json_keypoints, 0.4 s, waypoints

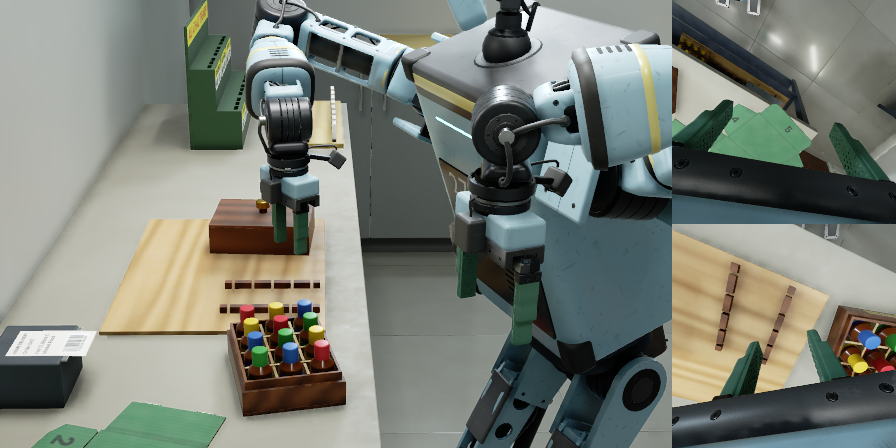R 353 -193 141, 0 0 -100, -24 97 0, 52. L 314 399 283, 0 0 -100, 0 100 0, 110. Base. Camera 818 1233 761, -33 -87 -37, -93 36 0
{"right": {"points": [352.9, -192.8, 260.9, 361.5, -227.6, 140.9, 344.4, -157.9, 140.9]}, "left": {"points": [313.6, 399.3, 403.2, 313.6, 464.1, 283.1, 313.8, 334.1, 283.3]}, "base": [0.0, 0.0, 0.000]}

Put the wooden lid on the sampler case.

{"right": {"points": [332.2, -323.0, 260.5, 354.7, -351.0, 140.6, 308.5, -296.2, 140.5]}, "left": {"points": [313.5, 399.3, 403.0, 313.6, 464.2, 283.0, 313.7, 334.2, 283.1]}, "base": [0.0, -0.1, 0.000]}
